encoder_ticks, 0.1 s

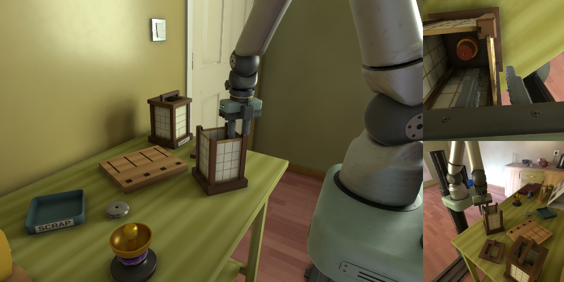R joints -32 22 -46 133 28 35 0, 392 -61 137, 0 0 -100, -59 -81 0, 32. Torso joints 524. Base. Camera 122 605 442, 43 -81 -40, -87 -49 4
1689,2296,1520,3565,2369,2441,2043,32,524,0,0,2048

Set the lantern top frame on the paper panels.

1688,2295,1519,3566,2368,2440,2044,32,524,0,0,2048
